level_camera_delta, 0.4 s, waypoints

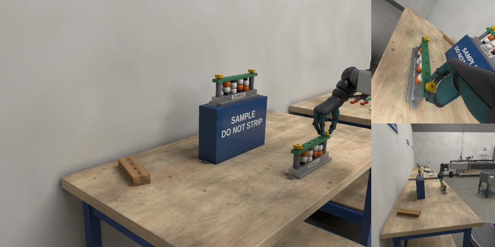R 542 406 1339, 0 100 1, -96 0 -27, 25, tips 15 27 122, 24 66 123, 6 67 124, -9 31 78, -18 33 70. Base. Camera 526, 0 27 96, 100 0 0

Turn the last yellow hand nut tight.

R500500500500537500482t502518494i499491498m500489495r501499496l502499496 B500500500
